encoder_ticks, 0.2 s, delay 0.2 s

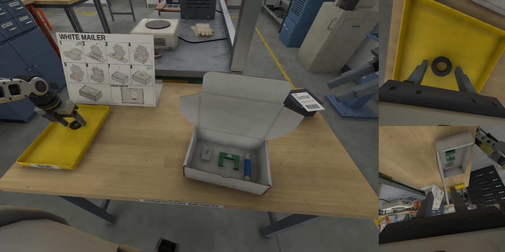R joints 108 58 -106 82 -38 76 -74, 487 -224 1090, -2 71 -71, -100 -3 0, 41. L joints 73 78 -101 67 97 -53 4, 407 597 822, 17 5 -98, 29 -96 0, 64. Torso joints 429. Base. Head 16 49. Camera 115 21 1299, 64 18 -75, 27 -96 0
3274,2704,844,2976,1619,2913,1202,41,2876,2938,900,2809,3157,1443,2095,64,429,0,0,2048,2224,2602

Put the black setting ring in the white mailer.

3274,2704,844,2975,1619,2913,1202,41,2873,2937,899,2810,3157,1446,2096,24,429,0,0,2048,2225,2602
